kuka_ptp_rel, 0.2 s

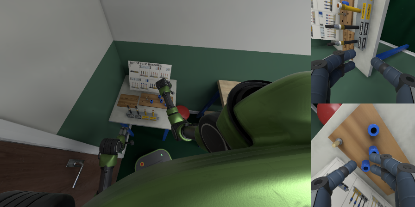R joints 5 11 90 -35 -78 -118, 575 -322 126, 6 0 -100, -42 91 -2, 22, tips 0 -20 146, 12 18 147, -12 19 147. L joints -25 -31 137 0 -98 -1, 350 92 193, 67 -33 -66, -60 29 -75, 26, tips 0 22 145, 12 -21 147, -12 -21 147. Torso joints 785. Base. Head -22 60. Camera 94 -26 924, 46 -19 -87, -38 -92 0

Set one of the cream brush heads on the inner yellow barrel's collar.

R: PTP_REL {A1 3.72, A2 3.00, A3 -6.97, A4 -0.30, A5 2.49, A6 0.93}
R: GRIP(21.7)
L: GRIP(26.0)
